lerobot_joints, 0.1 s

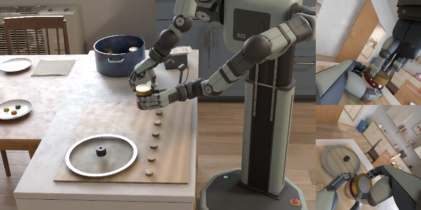R joints 147 -9 9 118 32 -8 58, 490 -245 1019, 2 0 -100, 59 -81 1, 50, tips 14 10 105, 20 73 105, 5 71 105, -8 36 47. L joints 92 -14 40 86 -30 60 15, 492 -240 986, 22 -96 -14, -97 -23 -1, 51, tips 13 -8 105, 17 -70 105, 4 -71 105, -11 -71 102. Torso joints 773. Base. Camera 1677 671 1792, -71 -51 -49, -56 82 -5
{"right_j1.pos": 146.7, "right_j2.pos": -9.3, "right_j3.pos": 9.1, "right_j4.pos": 118.5, "right_j5.pos": 31.6, "right_j6.pos": -8.4, "right_j7.pos": 57.5, "right_grip.pos": 62, "right_thumb_x.pos": 13.8, "right_thumb_y.pos": 9.6, "right_thumb_z.pos": 104.5, "right_index_x.pos": 19.7, "right_index_y.pos": 72.6, "right_index_z.pos": 105.4, "right_middle_x.pos": 4.9, "right_middle_y.pos": 71.2, "right_middle_z.pos": 105.3, "right_ring_x.pos": -8.2, "right_ring_y.pos": 36.5, "right_ring_z.pos": 46.5, "left_j1.pos": 91.7, "left_j2.pos": -14.1, "left_j3.pos": 39.9, "left_j4.pos": 86.0, "left_j5.pos": -29.9, "left_j6.pos": 60.0, "left_j7.pos": 14.9, "left_grip.pos": 63, "left_thumb_x.pos": 13.3, "left_thumb_y.pos": -7.5, "left_thumb_z.pos": 104.7, "left_index_x.pos": 17.5, "left_index_y.pos": -70.5, "left_index_z.pos": 105.2, "left_middle_x.pos": 3.9, "left_middle_y.pos": -70.9, "left_middle_z.pos": 105.2, "left_ring_x.pos": -10.6, "left_ring_y.pos": -71.0, "left_ring_z.pos": 101.7, "t1.pos": 772.9, "forward.pos": 0.0, "left.pos": 0.0, "turn_left.pos": 0.0}

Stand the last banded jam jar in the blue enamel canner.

{"right_j1.pos": 142.5, "right_j2.pos": -12.2, "right_j3.pos": 11.0, "right_j4.pos": 109.4, "right_j5.pos": 39.4, "right_j6.pos": -25.5, "right_j7.pos": 73.6, "right_grip.pos": 43, "right_thumb_x.pos": 17.5, "right_thumb_y.pos": 49.9, "right_thumb_z.pos": 91.3, "right_index_x.pos": 17.9, "right_index_y.pos": 51.3, "right_index_z.pos": 102.5, "right_middle_x.pos": 4.7, "right_middle_y.pos": 50.9, "right_middle_z.pos": 99.6, "right_ring_x.pos": -8.2, "right_ring_y.pos": 36.1, "right_ring_z.pos": 46.5, "left_j1.pos": 89.8, "left_j2.pos": -14.6, "left_j3.pos": 42.0, "left_j4.pos": 85.7, "left_j5.pos": -27.9, "left_j6.pos": 64.5, "left_j7.pos": 14.4, "left_grip.pos": 44, "left_thumb_x.pos": 15.0, "left_thumb_y.pos": -48.9, "left_thumb_z.pos": 91.7, "left_index_x.pos": 16.8, "left_index_y.pos": -47.5, "left_index_z.pos": 101.1, "left_middle_x.pos": 3.5, "left_middle_y.pos": -58.0, "left_middle_z.pos": 102.1, "left_ring_x.pos": -10.4, "left_ring_y.pos": -65.2, "left_ring_z.pos": 101.3, "t1.pos": 773.0, "forward.pos": 0.1, "left.pos": -0.1, "turn_left.pos": 0.0}
